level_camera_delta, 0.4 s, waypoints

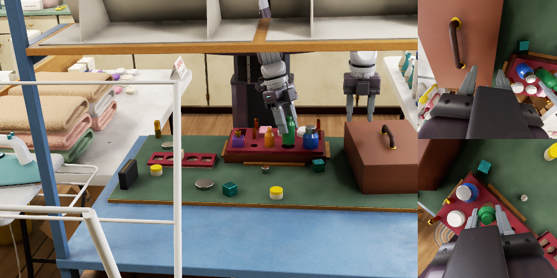R 198 636 1495, 21 95 -22, -72 -1 -70, 37. L 392 592 1444, 0 100 0, -99 0 17, 45. Base. Camera 750, -2 40 91, 100 6 0

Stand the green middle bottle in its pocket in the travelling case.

R500503500500500500490 L500500500500500500500 B500500500
